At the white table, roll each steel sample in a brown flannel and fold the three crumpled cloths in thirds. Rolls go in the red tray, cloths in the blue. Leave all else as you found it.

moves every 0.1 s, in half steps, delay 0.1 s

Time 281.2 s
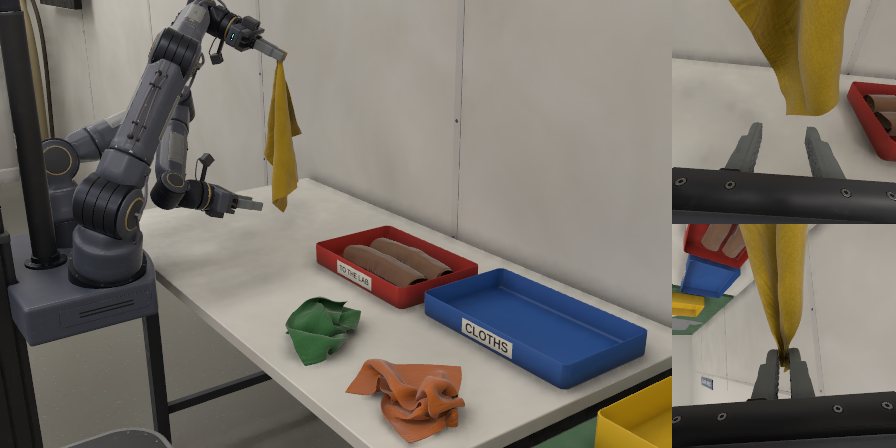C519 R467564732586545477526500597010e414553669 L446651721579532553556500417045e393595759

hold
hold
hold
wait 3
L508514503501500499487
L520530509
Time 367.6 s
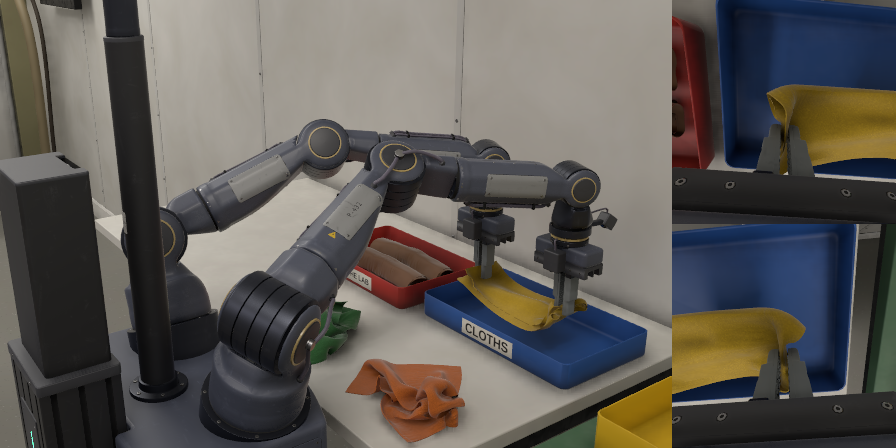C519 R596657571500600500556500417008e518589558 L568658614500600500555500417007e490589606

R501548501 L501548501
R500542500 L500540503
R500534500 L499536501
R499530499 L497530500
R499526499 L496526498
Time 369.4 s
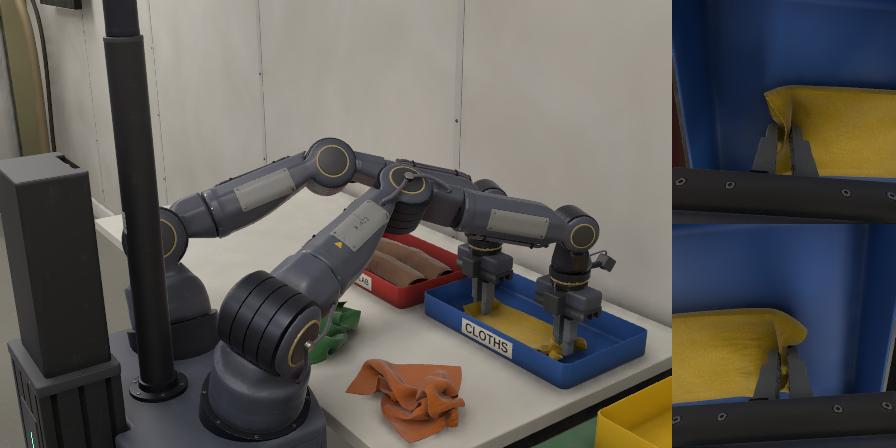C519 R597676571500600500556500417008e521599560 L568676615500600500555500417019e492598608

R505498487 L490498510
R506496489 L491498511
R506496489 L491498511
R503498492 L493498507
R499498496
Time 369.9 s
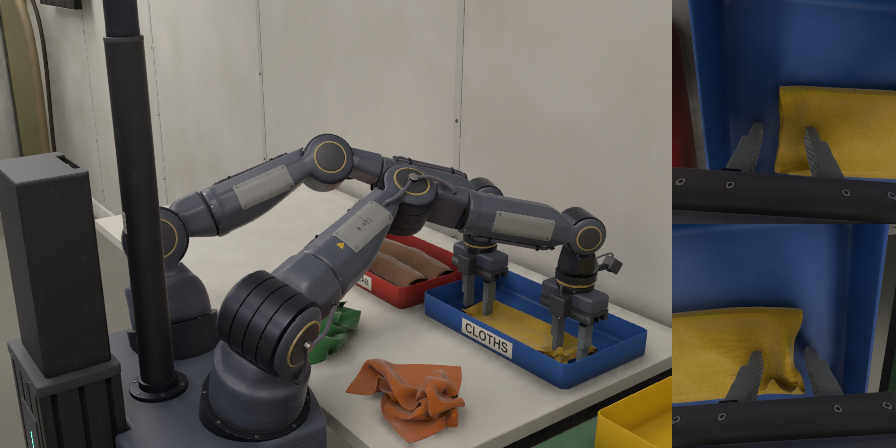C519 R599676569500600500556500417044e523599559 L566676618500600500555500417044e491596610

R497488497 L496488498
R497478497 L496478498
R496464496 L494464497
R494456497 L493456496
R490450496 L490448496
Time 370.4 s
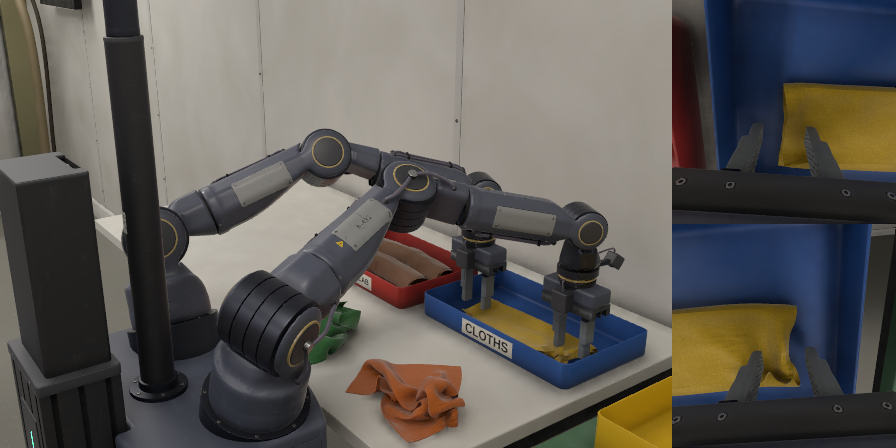C519 R599672568500600500556500417044e523597558 L566672618500600500555500417044e490593610

R487446493 L487446493
R485442490 L483442491
R482436487 L480438488
R476432487 L478432485
R476432484 L476430484
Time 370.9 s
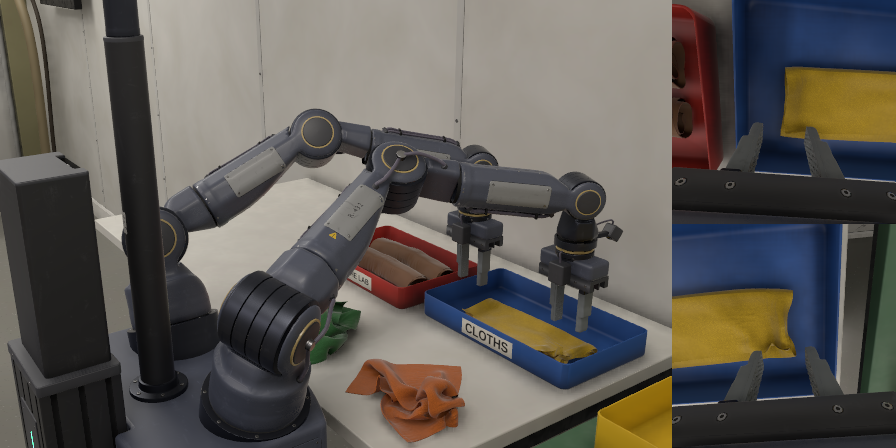C519 R596658566500600500556500417044e518588558 L563658617500600500555500417044e486584610

R485454490 L482454490
R493482496 Le496498507
L499500499
hold
hold
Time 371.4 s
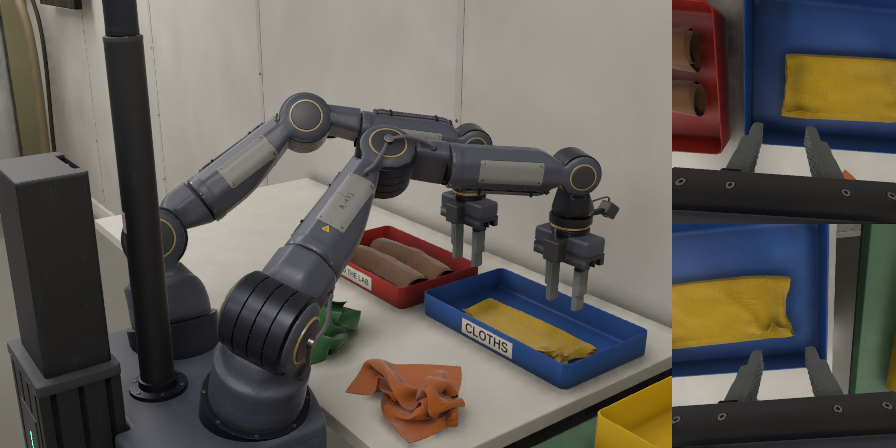C519 R593649564500600500556500417044e515582557 L560649615500600500555500417044e482578610

R499498499503500500500
R503502500507500499500
R508506503517500498500
R514508506524500496500
R518506507533500494500e518474469
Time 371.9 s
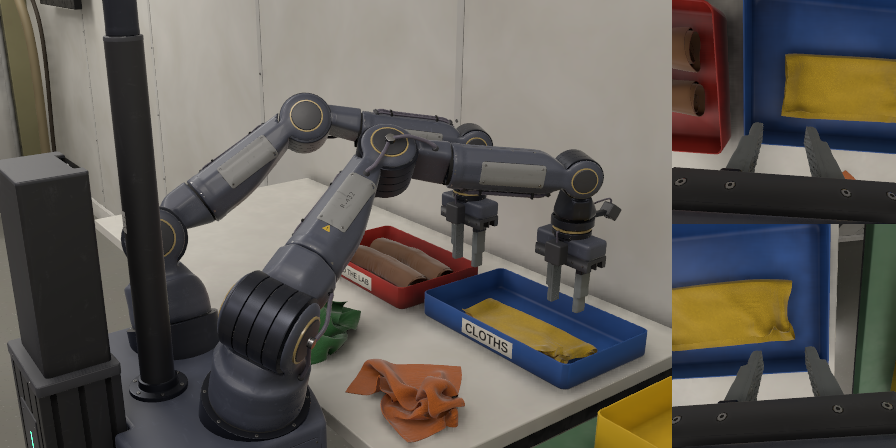C519 R594649564501600506556504417044e516581556 L560649614500600500555500417044e482578610

R524506508538502491500e521466458
R528502506546506487500e521462452
R532498505547510483500e522462448
R535490499549514478500e521458441
R538486491549522476500e520454431
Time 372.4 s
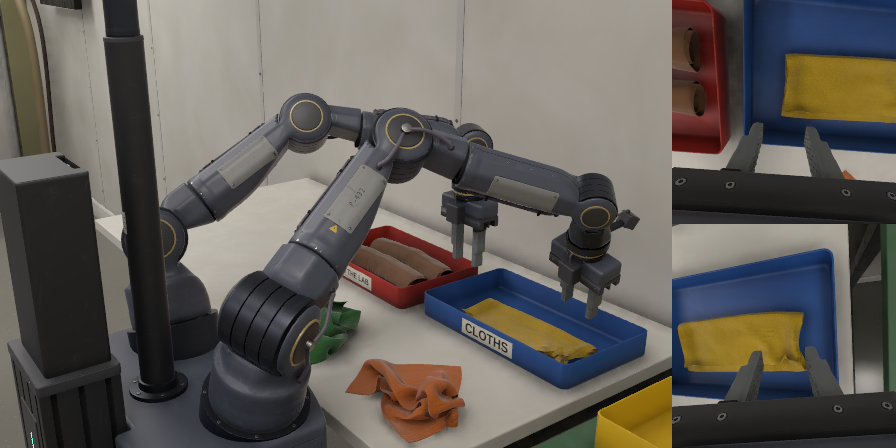C519 R601651566511591540554528421044e520572545 L560649614500600500555500417044e482578610

R534484478543530475500e516452424
R529484467534536475500e509450417
R521482458527540477500e503452414
R516480462516538479500e499458418
R516476465506536480500e495464419
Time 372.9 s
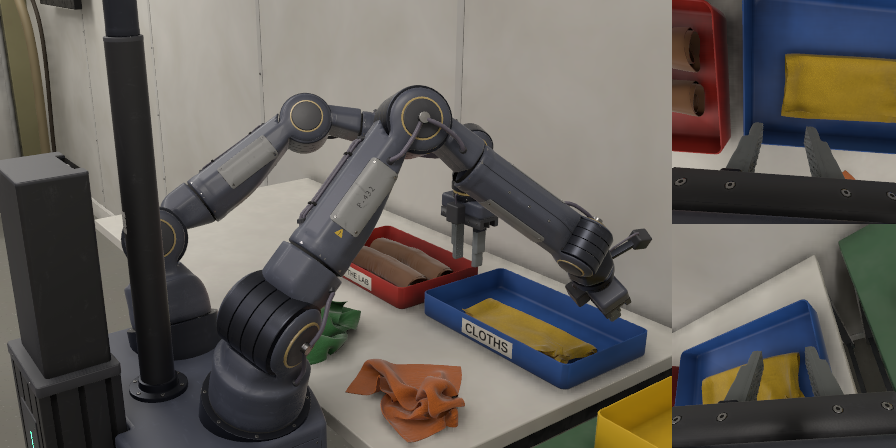C519 R610647560543567561541546421044e523559525 L560649614500600500555500417044e482578610

R509472469496534484500e490468423
R494474467490532493500e485470426
R471478467486528503500e479472426
R450484468481522509500e475474427
R428486472477514516500e472476430
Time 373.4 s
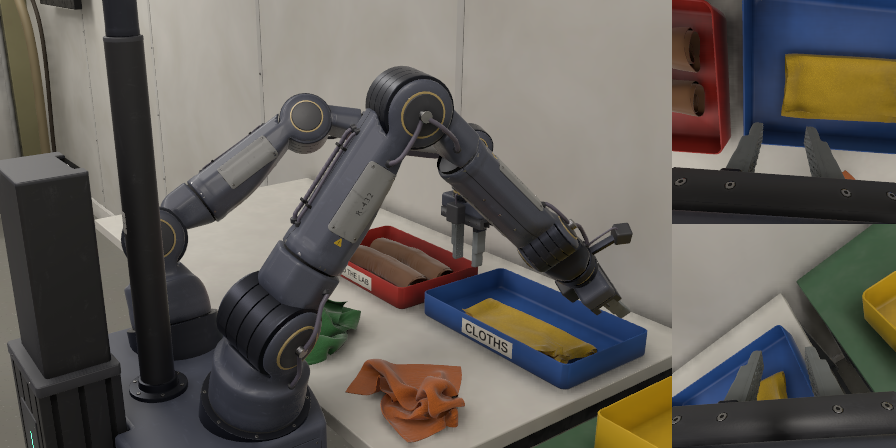C519 R610642551565563543520540411044e519550504 L560649614500600500555500417044e482578610

R410488475474506522500e469478430
R389490479474496528500e465482434
R376488483474488531500e462484440
R366486484472482532500e459486445
R362484483472478532500e459490451
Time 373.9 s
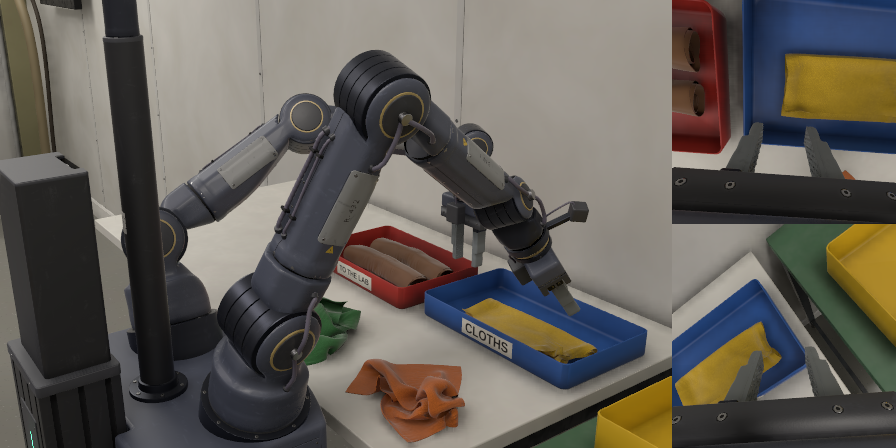C519 R586638545551582525512522403044e509544486 L560649614500600500555500417044e482578610

R360482481474474533500e457492458
R360478479475470532500e458492462 L497498500
R370478477478468529500e461494468
R382480475478470526500
R393482475481472524500
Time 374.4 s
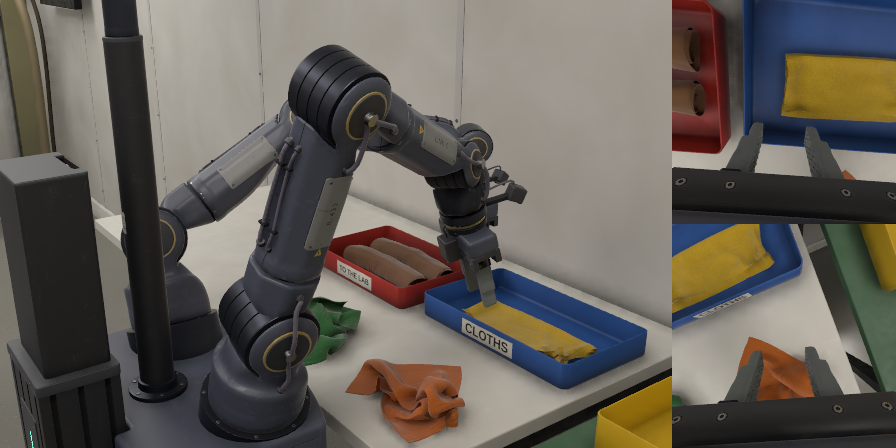C519 R550633540522597513532506405044e497542474 L560649614500600500555500417044e482578610

R406482477484474521500
R421486478487476518500
R437488480490480515500
R455490485491486511500
R472494491494492506500
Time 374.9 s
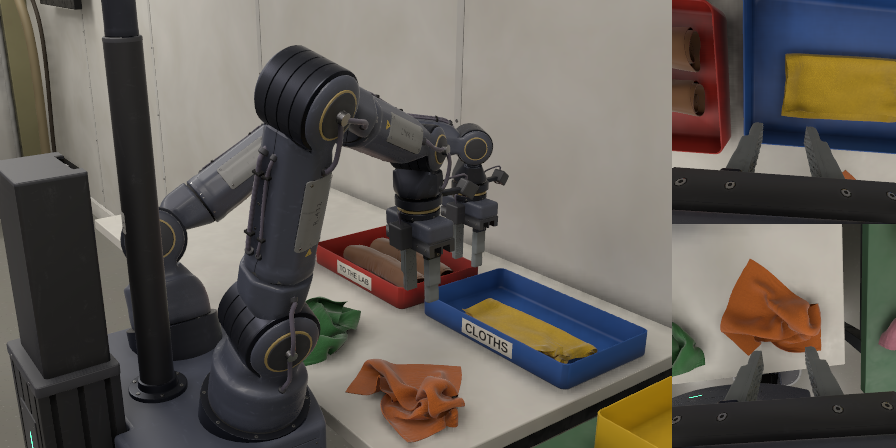C519 R527629534503600503552501415044e489541470 L560649614500600500555500417044e482578610

hold
R496498498499500501500
hold
hold
L492496497
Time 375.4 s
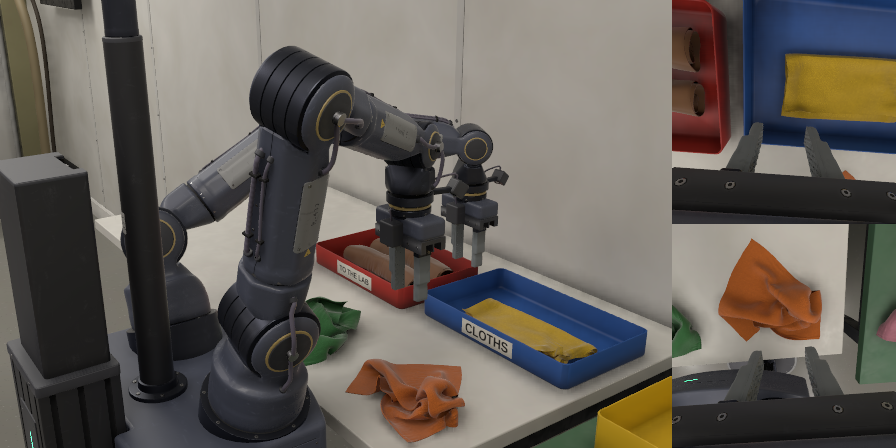C519 R524628533500600500555500417044e488541469 L560649614500600500555500417044e482578610

L465482489
L434468480
L417462477499500499500
L418466476
L420468474
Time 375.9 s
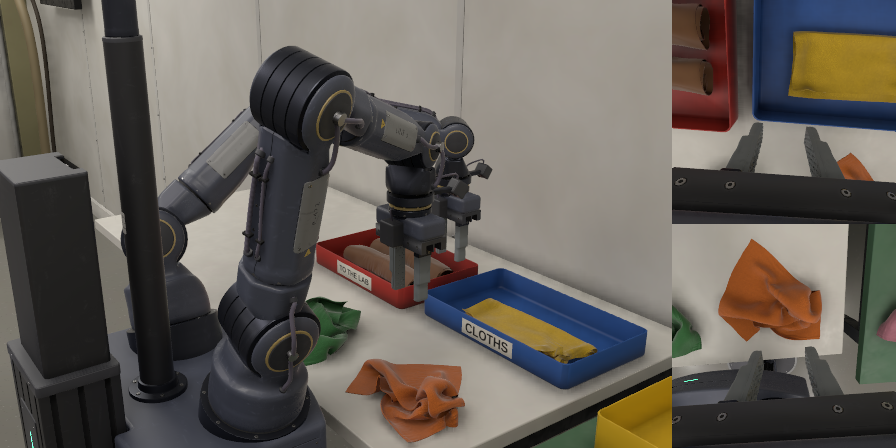C519 R524628533500600500555500417044e488541469 L549644611500600500555500417044e472567612

L423470471
L424474470
L428478472
L428478472
L430478470
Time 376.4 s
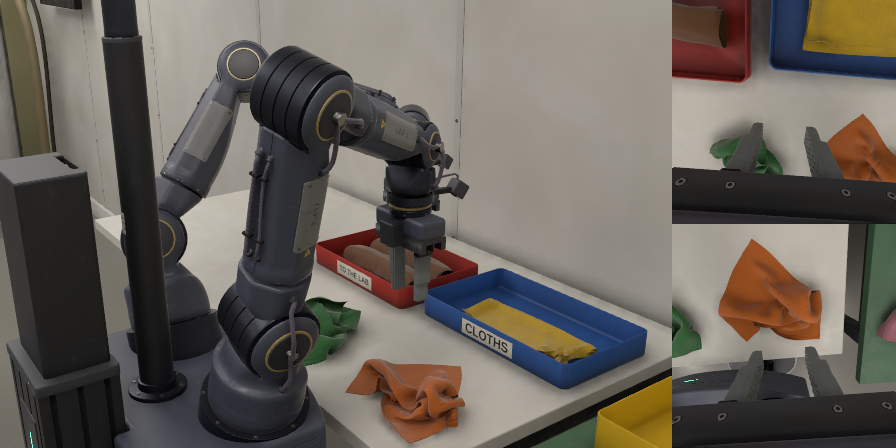C519 R524628533500600500555500417044e488541469 L529637604501600500555500417044e455553612

L433480470
L434482472
L434482472
L434484472
L436484470
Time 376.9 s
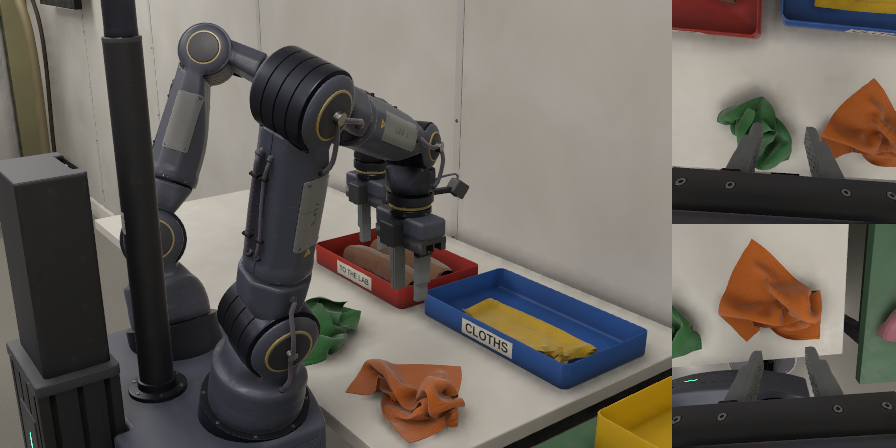C519 R524628533500600500555500417044e488541469 L512632596501600500555499417044e439545609

L437486472
L440488472
L441492470
L441492468
L447494471
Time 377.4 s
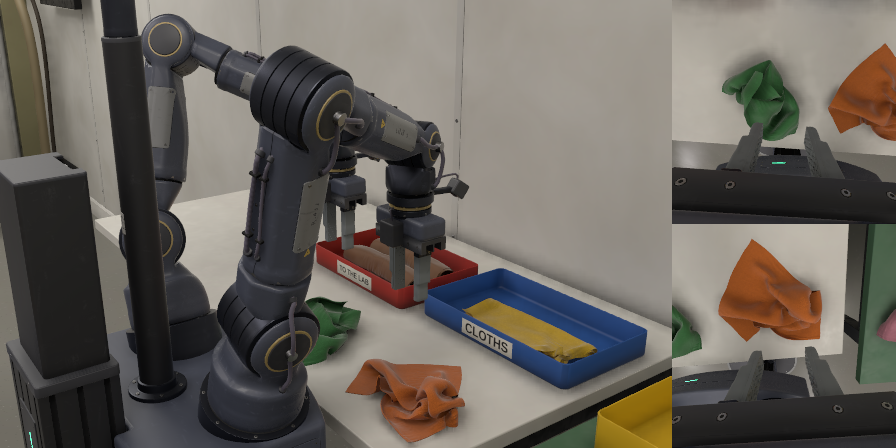C519 R524628533500600500555500417044e488541469 L496629589501600500555499417044e425541606

L468496481
L487500493
hold
hold
R510500507500486500495 L500498500500500500495
